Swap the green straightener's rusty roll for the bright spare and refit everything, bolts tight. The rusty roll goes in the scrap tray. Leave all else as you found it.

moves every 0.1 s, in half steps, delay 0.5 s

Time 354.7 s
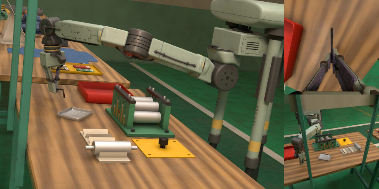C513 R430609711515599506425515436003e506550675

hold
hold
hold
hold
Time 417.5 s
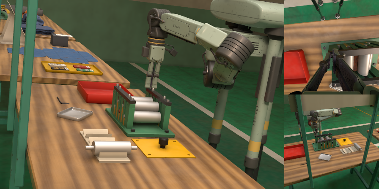C513 R522586687500600500541500409006e583536621

R499502497499382502500e499506497
R501500498500382500500e497508498
R501500498500382500500e503496502
R501502498500382500500e507490504
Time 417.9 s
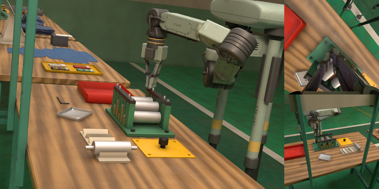C513 R522586686500600500596500472006e583535621

R501502498499380502500e505494503
R501502498500380500500e500502500
R501502498500380500500e497506498
R500502500500380500500e497506498
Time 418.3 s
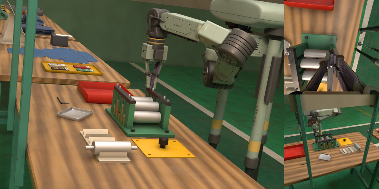C513 R522586686500600500584500555006e583536621

R500502500499380502500e497506498
R500502500499380502500e498502499
R500502500500382500500e500498500
R500502500500380500500e502498501
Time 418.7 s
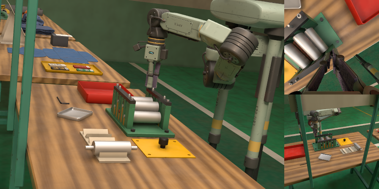C513 R522586686500600500512500599005e584535621

R500502500500382500500e499500502
R500502500499382502500e497502501
R499502502499388502500e511480509
R498502499500416500500
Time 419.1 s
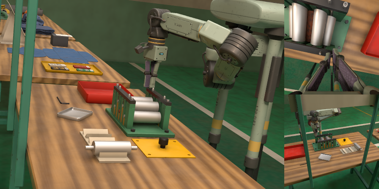C513 R522586686500600500431500573005e584536621

R498502499500458500508
R498502499500526500500
R498502499500588500500e463558476
R498502499498618499500
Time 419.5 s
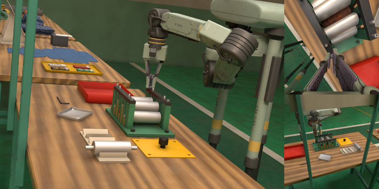C513 R522586686500600500400500498005e585534621

R498500499498624499500
R500500500500624500500e474540489
R500500500500620500500e495510497
R500500500500622500500e502496501
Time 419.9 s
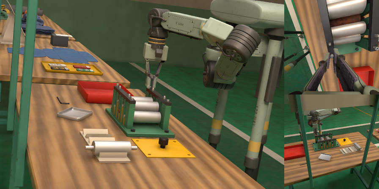C513 R522586686500600500400500508014e583537620

R500500500500622500500e501496503
R498500499500624500500e503494502
R498500499500622500500e503494502
R500500500500624500500e501496503
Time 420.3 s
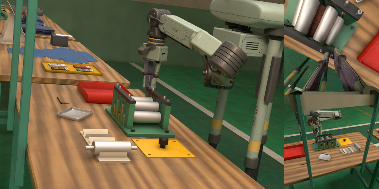C513 R522586686500600500444500583014e577546618

R500500500500624500500e498498503
R499500502500620500500e497500501
R499500502500622500500e497500501
R500500500500622500500e499498502
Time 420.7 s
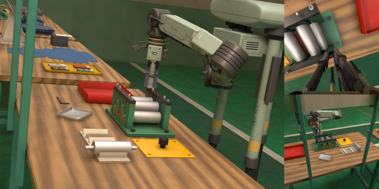C513 R522586686500600500529500596014e578545618

R500500500498622499500e498500499
R500500500498622499500e496502500
R499500502500622500500e497502501
R501500503501622498500e501500498
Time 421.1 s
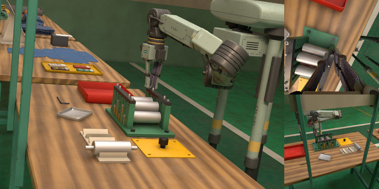C513 R522586686500600500593500537014e577545618

R502500501501622498500e500500500
R500500500500622500500e502498501
R500500500500620500500e503494502
R502500501500624500500e498502499
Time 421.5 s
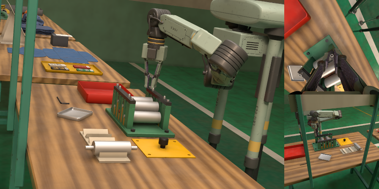C513 R522586686500600500587500451014e577545618

R503500499500624500500e490518497
R501500498500624500500
R500500500498614499500e457560491
R500500500498572499500
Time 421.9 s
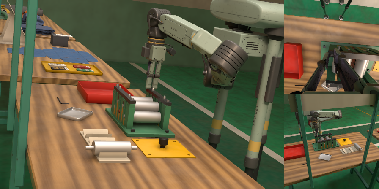C513 R522586686500600500517500401014e577545618

R500500500
R500500500500504500500
hold
hold
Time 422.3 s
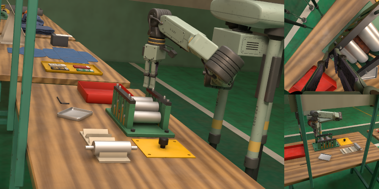C513 R522586686500600500435500424014e572553617

R500500500500452500493
R499500502500402500500e543438507
R500500500500378500500
R500498500499380502500e552422519
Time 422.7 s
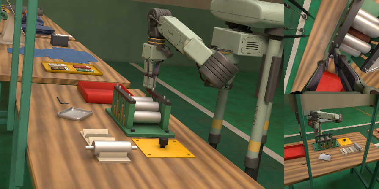C513 R522586686500600500426500432014e570555616

R498500499499382502500
R498500499499380502500e529456515
R499500497500382500500e510490503
R499500497502380501500e501504498
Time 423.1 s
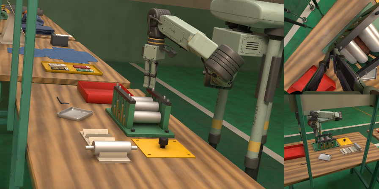C513 R522586687500600500474500403006e577545618

R499500497500380500500e499504497
R499500497500380500500e498504499
R499500497500378500500e500502500
R499500497499380502500e500500500
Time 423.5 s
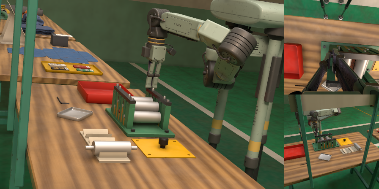C513 R522586687500600500557500418006e583535621

R501500498499380502500e502498501
R501500498500380500500e502500501
R501500498500378500500e500502500
R501500498500378500500e502498501
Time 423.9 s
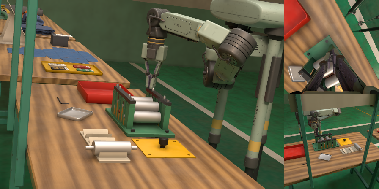C513 R522586686500600500600500491006e583536621

R501500498500380500500e503496502
R500500500500380500500e503494502
R500500500500378500500e502496501
R500500500499380502500e502498501
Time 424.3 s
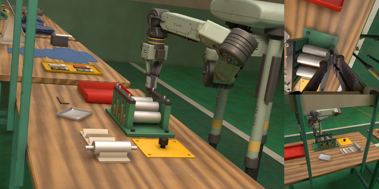C513 R522586686500600500570500571005e583536621

R500500500499378502500e500502500
R500500500500380500500e498504499
R500500500500378500500e497504498
R500500500500380500500e497504498
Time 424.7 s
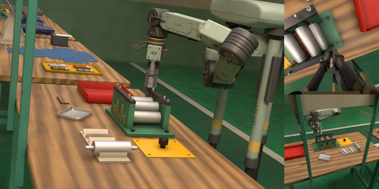C513 R522586686500600500491500600005e584535621

R499500502499378502500e505490503
R497500501499386502500e506486506
R498500499500414500500
R498500499500460500508e507490504
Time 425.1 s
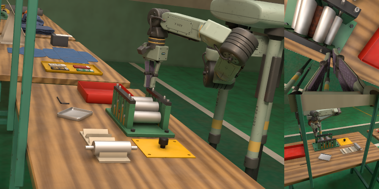C513 R522586686500600500418500557005e584535621

R498500499500528500500
R498500499500588500500
R498502499500620500500e451578473
R499502497500624500500e465554484
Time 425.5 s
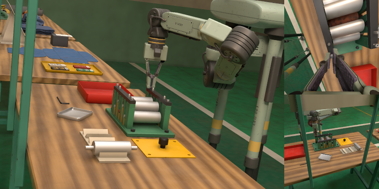C513 R522586686500600500402500482005e585533622

R500500500500624500500e487520495
R500500500500622500500e500500500
R500500500500622500500e501496503
R498500499500624500500e500500500
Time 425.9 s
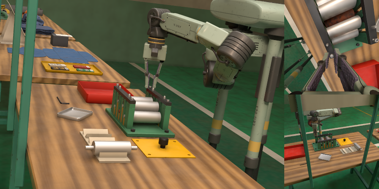C513 R522585686500600500404500528014e580542619

R500500500500624500500e494508499
R500500500500624500500e494508499
R500500500500624500500e499498502
R497500501500622500500e502494501
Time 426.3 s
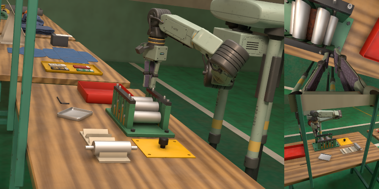C513 R522586686500600500462500592014e578545618

R499500502500622500500e499496502
R500500500500624500500e499500502
R500500500500622500500e500500500
R500500500500620500500e499498502
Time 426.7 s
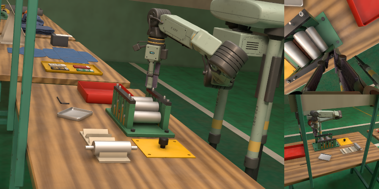C513 R522586686500600500549500587014e577546618

R499500502500620500500e499496502
R501500503500624500500e501494503
R502500501500624500500e496502502
R502500501498624499500e494506499
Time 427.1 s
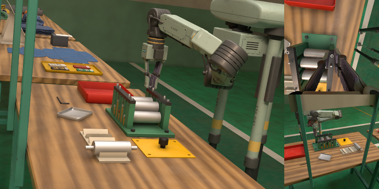C513 R522586686500600500599500516014e577545618

R500500500500622500500e496506500
R500500500500622500500e499500502
R501500498500622500500e502500501
R503500499498624499500e484522495
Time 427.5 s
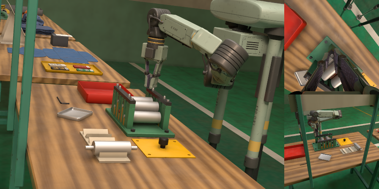C513 R522586686500600500575500434014e577545618

R502500501500622500500
R499500502501614498500e454566491
R498502499498574499500
R500500500498528499500
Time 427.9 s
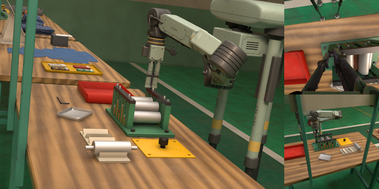C513 R522586686500600500496500400014e577546618

hold
hold
R500500500500450500493
R500500500500402500500e544440505
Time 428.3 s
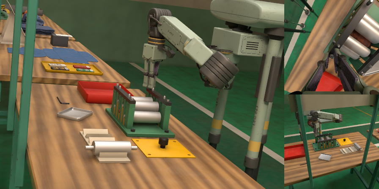C513 R522586686500600500429500430014e569556616

R500500500499382502500
R498500499499380502500e551424516
R498500499502380501500
R498500499502378501500e540442519
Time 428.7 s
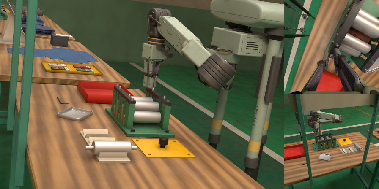C513 R522586686500600500436500423014e570555617

R498500499500380500500e519470511
R499500497499380502500e506490506
R499500497499382502500e502500501
R499500497500382500500e500500500
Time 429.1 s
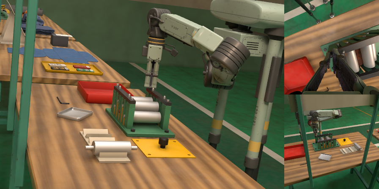C513 R522586687500600500517500402006e581539620

R499500497500378500500e498502499
R499500497500378500500e498504499
R501500498500380500500e497506498
R501500498500382500500e498504499
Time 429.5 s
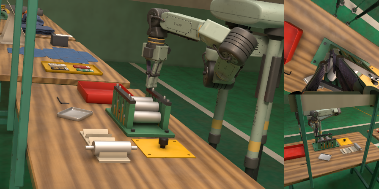C513 R522585686500600500586500450006e584535621

R501500498499380502500e500502500
R501500498499378502500e502500501
R501500498500380500500e502498501
R500500500500380500500e500498500
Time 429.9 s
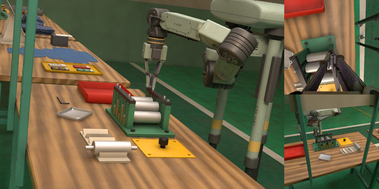C513 R522585686500600500594500534005e583536621

R500500500500380500500e498502499
R500500500500380500500e502498501
R500500500500380500500e503494502
R500500500499378502500e503494502
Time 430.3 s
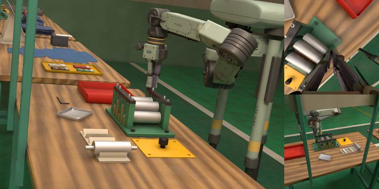C513 R522585686500600500534500594005e584536621

R500500500499380502500e502498501
R500500500500380500500e502498501
R500500500500382500500e500500500
R499500502499386502500e513478510
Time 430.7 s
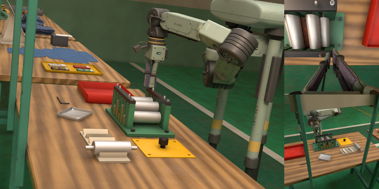C513 R522585686500600500450500587005e584535621

R498500499499416502500
R498500499500460500508e504492505
R498500499500528500500
R498500499500588500500e458566473
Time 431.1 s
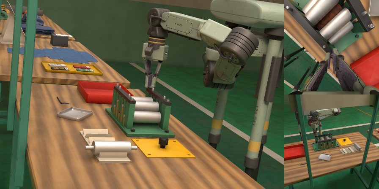C513 R522585686500600500402500518005e584535621

R500502500500618500500
R500502500500624500500e464556483
R499500497498620499500e487516495
R498498499498622499500e492506498
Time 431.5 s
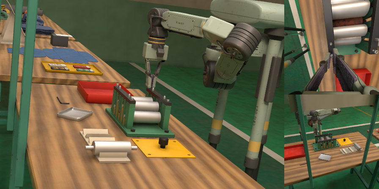C513 R522585686500600500401500489011e585534622

R500500500500622500500e494508499
R500502500500624500500e498506499
R500500500500624500500e500500500
R500500500500622500500e502494504
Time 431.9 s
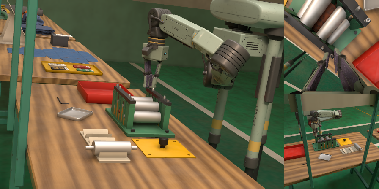C513 R522585686500600500427500569014e578545618

R497500501500624500500e501494503
R498500499500622500500e501496503
R500500500500622500500e501496503
R500500500500622500500e498498503
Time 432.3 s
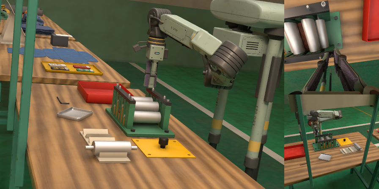C513 R522585686500600500507500600014e577546618

R499500502498624499500e496500500
R499500502498622499500e496500500
R502500501501622498500e502496501
R502500501501624498500e503494502
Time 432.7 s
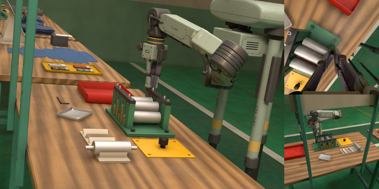C513 R522585686500600500582500557014e578545618

R500500500500622500500e498504499
R500500500500620500500e494508499
R500500500500624500500e496506500
R502500501500624500500e499500502
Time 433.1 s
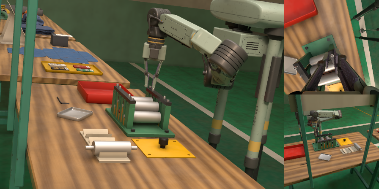C513 R522585686500600500596500471014e577545618

R502500501500624500500e502498501
R502500501500622500500e486522496
R500500500500622500500
R500500500500616500500e450570494
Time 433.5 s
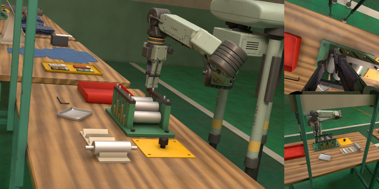C513 R522585686500600500539500408014e577546618

R500500500498574499500
R500500500
hold
R500502500500500500500
